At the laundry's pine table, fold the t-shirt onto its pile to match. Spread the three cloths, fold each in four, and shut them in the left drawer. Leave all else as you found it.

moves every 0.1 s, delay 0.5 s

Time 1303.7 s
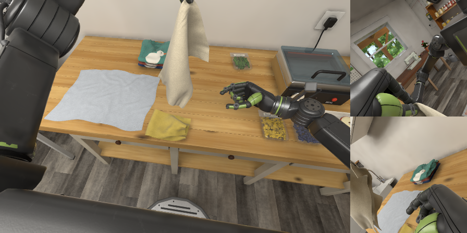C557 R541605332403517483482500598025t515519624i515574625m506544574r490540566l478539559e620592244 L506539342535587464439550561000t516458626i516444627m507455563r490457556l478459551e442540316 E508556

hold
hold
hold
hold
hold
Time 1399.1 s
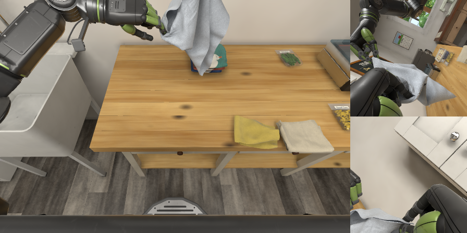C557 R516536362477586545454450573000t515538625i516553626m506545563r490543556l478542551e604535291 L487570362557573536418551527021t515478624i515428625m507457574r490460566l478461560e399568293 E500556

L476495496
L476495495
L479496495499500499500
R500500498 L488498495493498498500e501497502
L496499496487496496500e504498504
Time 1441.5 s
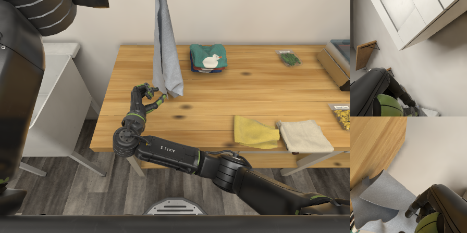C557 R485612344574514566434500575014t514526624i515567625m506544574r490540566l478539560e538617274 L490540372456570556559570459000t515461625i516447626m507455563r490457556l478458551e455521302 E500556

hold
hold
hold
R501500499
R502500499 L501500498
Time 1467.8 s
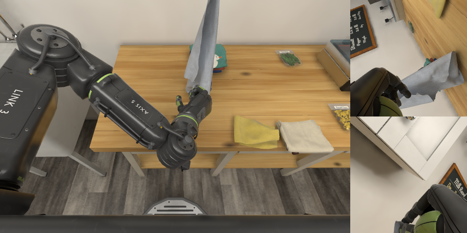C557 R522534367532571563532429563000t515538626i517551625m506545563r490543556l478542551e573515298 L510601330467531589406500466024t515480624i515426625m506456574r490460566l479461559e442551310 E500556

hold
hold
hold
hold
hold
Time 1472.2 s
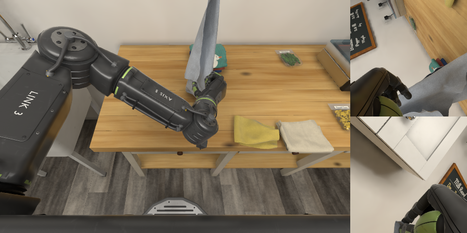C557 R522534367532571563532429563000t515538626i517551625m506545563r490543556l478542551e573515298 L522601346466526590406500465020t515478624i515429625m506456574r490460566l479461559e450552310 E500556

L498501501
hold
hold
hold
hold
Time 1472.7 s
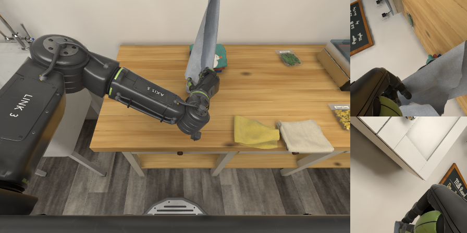C557 R522534367532571563532429563000t515538626i517551625m506545563r490543556l478542551e573515298 L519604354466526590406500465020t515478624i515429625m506456574r490460566l479461559e444556310 E500556

hold
L499499498
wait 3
Lt500495500i500504500
hold
Lt500495500i500505500
Lt500496500i500505500
Lt500496500i500505500
Lt500496500i500505500
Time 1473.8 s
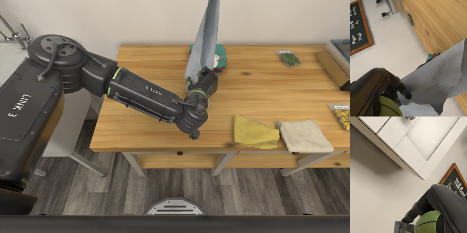C557 R522534367532571563532429563000t515538626i517551625m506545563r490543556l478542551e573515298 L518604354466526590406500465020t515477624i515429625m506456574r490460566l479461559e443556310 E500556

Lt500496500i500505500
Lt500496500i500505500
Lt499496500i500505500
Lt500496500i501505500
Lt500495500i501505500
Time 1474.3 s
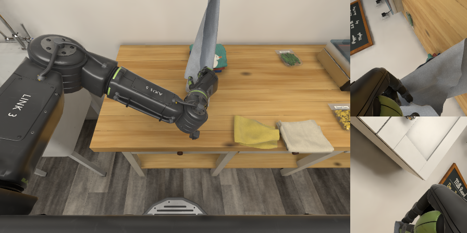C557 R522534367532571563532429563000t515538626i517551625m506545563r490543556l478542551e573515298 L518604354466526590406500465008t515470624i516437625m506456574r490460566l479461559e443556310 E500556

Lt500495500i501506500
Lt500495500
Lt500495500i501506499
Lt500493499i501506498
Lt500492499
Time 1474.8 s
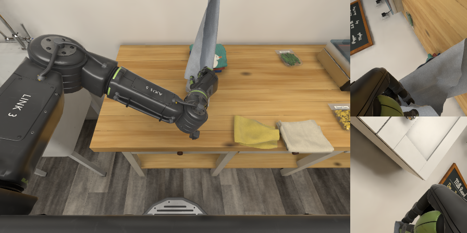C557 R522534367532571563532429563000t515538626i517551625m506545563r490543556l478542551e573515298 L518604354466526590406500465000t515464624i516444626m506456574r490460566l479461559e443556310 E500556

Lt500491497i501508498r500500499
Lt501482494i502515494m500500497r500500497l500500497
Lt502476491i504521491l501500497
Li504521491m500500497r500500497
Lm500500497r500500497l501499498
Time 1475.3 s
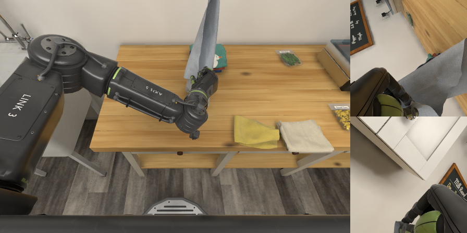C557 R522534367532571563532429563000t515538626i517551625m506545563r490543556l478542551e573515298 L518604354466526590406500465000t515462626i517448626m506456574r490460566l479461559e443556310 E500556

Lm500500497r500500497l501500498
Lm500500497r500500497l500500498
Lm500500497r500500497l500500498
Lm500500497l500500498
Lm500500497r500499498l500499498
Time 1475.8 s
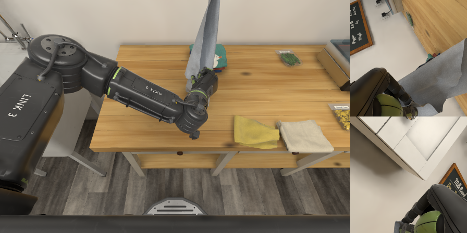C557 R522534367532571563532429563000t515538626i517551625m506545563r490543556l478542551e573515298 L518604354466526590406500465000t515460625i516448626m506456571r490460563l479461557e443556310 E500556

Lm500500497
Lm500499498r500499498l500499499
Lr499499499l500499499
Lm500499499
Lr500498499l500499499
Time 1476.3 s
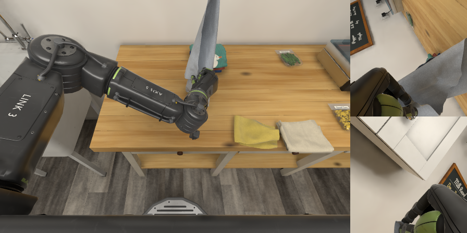C557 R522534367532571563532429563000t515538626i517551625m506545563r490543556l478542551e573515298 L518604354466526590406500465000t515460625i516448626m506456566r490460559l479460553e443556310 E500556

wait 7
R499500499500498499500 L499499497
R498500499500497497500 L498498494499501500500
R497501500499494495500 L497496491498502500500
R495501501499492494500 L495495488497502500500
R495501501499490492500 L495494485497502499500
R494502502498489491500 L495492483496503499500
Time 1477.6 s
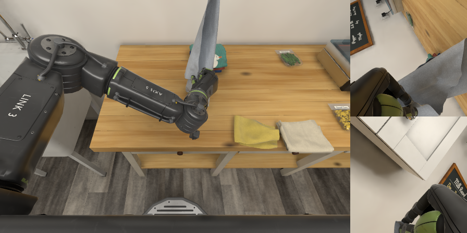C557 R522534367532571563532429563000t515538626i517551625m506545563r490543556l478542551e573515298 L518604354466526590406500465000t515460625i516448626m506455563r490457556l478458551e443556310 E500556

R494502502498488491500 L494491483496503499500
R494502502498488491500e504505501 L494491482496502499500e488490499
R495502502498488491500e507503499 L494490482496502499500
R495502502498488491500e507503499 L494488481496503500500
R494502502498488491500e507503499 L494487481496503500500
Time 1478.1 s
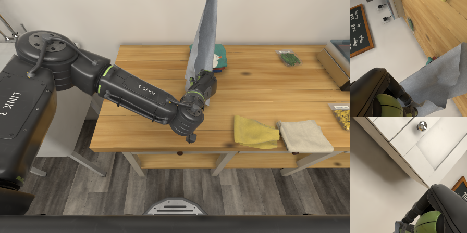C557 R520535368531568566514428568000t515538626i517551625m506545563r490543556l478542551e576515297 L516602349470531590405499469000t515460625i516448626m506455563r490457556l478458551e440554310 E500556

R494502503498488491500 L495487480496503499500
R494501503498488491500 L495485480496502499500
R495501502498488491500 L494485480496502500500
R494502502499489491500 L495484481496503499500
R494502502499489491500 L495483481496503499500
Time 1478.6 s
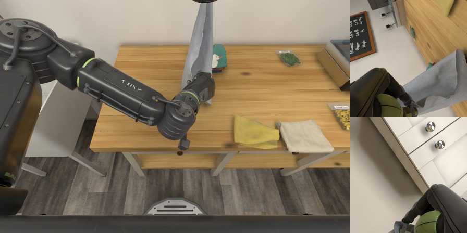C557 R517536370528566570487431571000t515538626i517550625m506545563r490543556l478542551e581514295 L513596340475538589403498474000t515460625i517448626m506455563r490457556l478458551e434548309 E500556

R494502503498488491500 L495481481496503499500
R495501503498488491500 L495480481496502499500
R495502502498488491500e502501500 L495478482496502500500e487483493
R495501502498488492500 L495477483496503500500e484483492
R494501502498488492500 L496477483496503499500e484484491
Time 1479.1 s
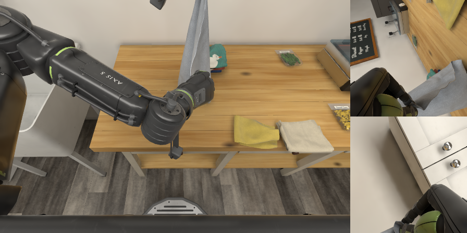C557 R514537373523564573461437567000t514538626i517550625m506545563r490543556l478542551e585514293 L511589330480545587402498479000t515460626i517448626m506455563r490457556l478458551e429543308 E500556

R494502502498488491500 L495477485496503499500e482486490
R494502503498489490500 L495476487496503499500e481487489
R494502503498489491500 L495476488496502499500e482488489
R494502502498488491500 L496476488496503499500
R495502502498488491500 L496475490496503499500
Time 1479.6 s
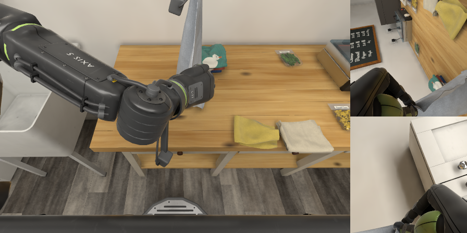C557 R511538375517563575437448558000t514538626i517550625m506545563r490543556l478542551e589514291 L508577321485552584401497484000t514460625i517448626m506455563r490457556l478458551e424533305 E500556

R495502502498488491500 L495475491496502500500
R494502503498488491500 L495476492496502500500
R494502503498488490500 L496476493496503499500
R495502502498488490500 L496477495496503499500
R495502502498488491500 L495479496496503499500
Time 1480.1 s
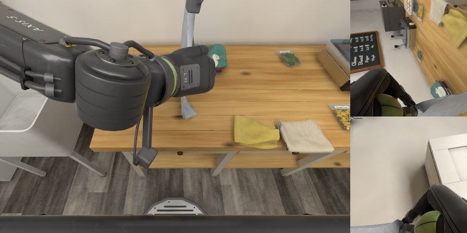C557 R508539377512563576418463544000t514538626i517550625m506545563r490543556l478542551e589511290 L506565315490558581401498490000t514460625i517448626m506455563r490457556l478458551e417524299 E500556

R495502503498489491500 L495479496496503499500
R495503504498488491500 L496479497496503499500e487500492
R495503503498488491500 L496481497496503499500
R496503502498489492500 L496483497497503500500
R497503502499491492500 L496486497497502500500
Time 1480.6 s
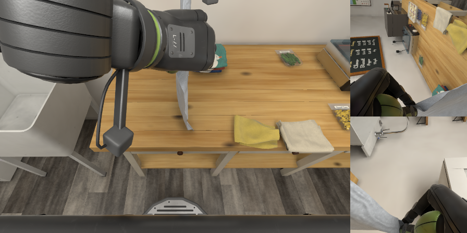C557 R504539380506565576405481524000t514538626i517550625m506545563r490543556l478542551e585507289 L503551313495565576400498495000t514460625i517448626m506455563r490457556l478458551e408518291 E500556

R498503502499493494500 L497490496498501500500
R499502501500495496500 L499494496499501500500
L500497496499501500500
hold
R502502500500500500500
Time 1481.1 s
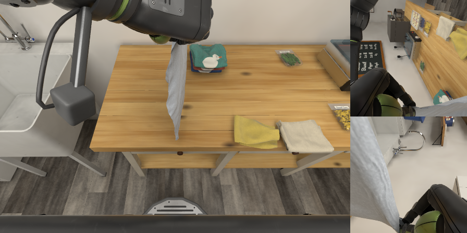C557 R502540381501567574400495506000t514538626i517550625m506545563r490543556l478542551e582512293 L501542313499569572400499500000t510459625i517449626m506455563r490457556l478458551e403516287 E500556

hold
hold
hold
hold
hold
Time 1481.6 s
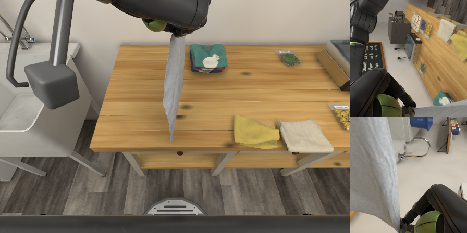C557 R501540382500567574400499501000t514538626i517550625m506545563r490543556l478542551e581515296 L500540313500571570400500501000t508458625i517450625m506455563r490457556l478458551e402516287 E500556

hold
hold
hold
hold
hold
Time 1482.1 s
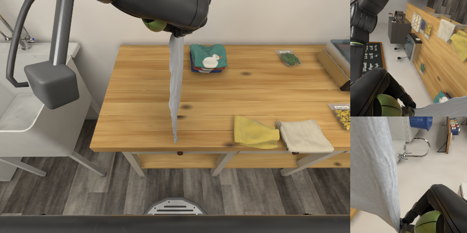C557 R501540382500567574400499501000t514538626i517550625m506545563r490543556l478542551e581515296 L500540313500571570400500501000t508458625i517450625m506455563r490457556l478458551e402516287 E500556

hold
hold
hold
hold
hold
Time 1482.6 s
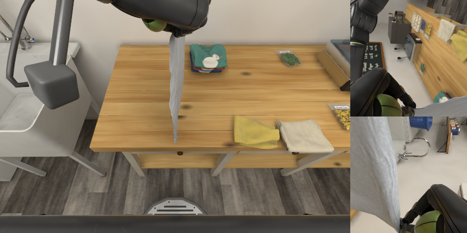C557 R501540382500567574400499501000t514538626i517550625m506545563r490543556l478542551e581515296 L500540313500571570400500501000t508458625i517450625m506455563r490457556l478458551e402516287 E500556

hold
hold
hold
hold
hold
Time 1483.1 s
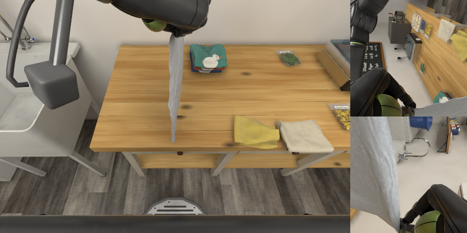C557 R501540382500567574400499501000t514538626i517550625m506545563r490543556l478542551e581515296 L500540313500571570400500501000t508458625i517450625m506455563r490457556l478458551e402516287 E500556

hold
hold
hold
hold
hold
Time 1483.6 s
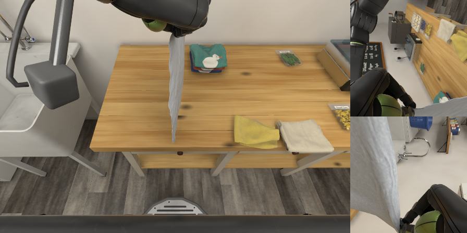C557 R501540382500567574400499501000t514538626i517550625m506545563r490543556l478542551e581515296 L500540313500571570400500501000t508458625i517450625m506455563r490457556l478458551e402516287 E500556

hold
hold
hold
hold
hold
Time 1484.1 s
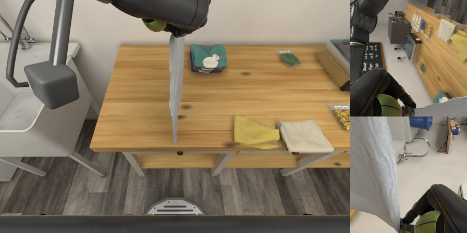C557 R501540382500567574400499501000t514538626i517550625m506545563r490543556l478542551e581515296 L500540313500571570400500501000t508458625i517450625m506455563r490457556l478458551e402516287 E500556

R502502499
R502502497
R502502496e495503504
R501502496e494503504
R501501495e495506506
R501502495
hold
